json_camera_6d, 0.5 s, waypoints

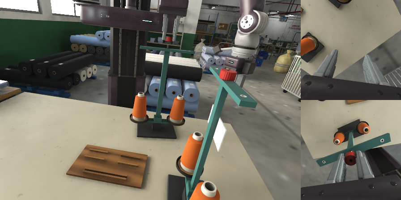R 70 -234 615, -10 90 42, -98 -15 9, 26. L 281 -28 588, -11 90 42, 85 -13 50, 60. Base. Camera 460, 10 -90 -42
{"right": {"position": [0.070, -0.234, 0.615], "rotation": [-0.145, 0.401, -0.905, -0.984, -0.151, 0.091], "gripper": 0.026}, "left": {"position": [0.281, -0.028, 0.588], "rotation": [-0.509, -0.413, 0.755, 0.854, -0.128, 0.505], "gripper": 0.060}, "base": [0.000, 0.000, 0.000]}

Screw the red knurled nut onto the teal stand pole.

{"right": {"position": [0.069, -0.229, 0.618], "rotation": [-0.145, 0.400, -0.905, -0.984, -0.151, 0.091], "gripper": 0.000}, "left": {"position": [0.281, -0.029, 0.588], "rotation": [-0.509, -0.412, 0.756, 0.853, -0.127, 0.505], "gripper": 0.060}, "base": [0.000, 0.000, 0.000]}
